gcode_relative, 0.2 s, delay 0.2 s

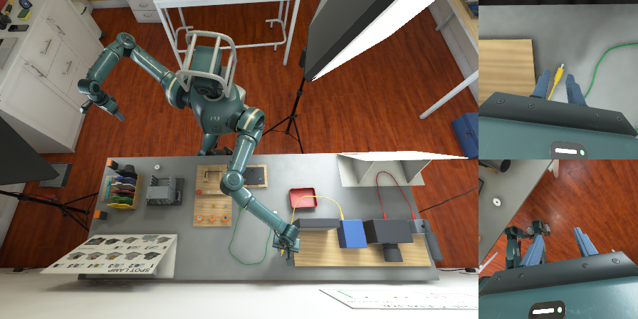R 340 -396 237, 0 0 -100, 0 -100 0, 60. L 437 623 36, 22 15 -96, 33 -94 -7, 32. Base. Camera 524 491 1143, -30 -24 -92, -53 85 -4

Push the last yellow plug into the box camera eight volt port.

T2 G91 G1 X-0.1 Y-0.3 Z-3.1 A0.2 B0.1 C0.0 S34.5
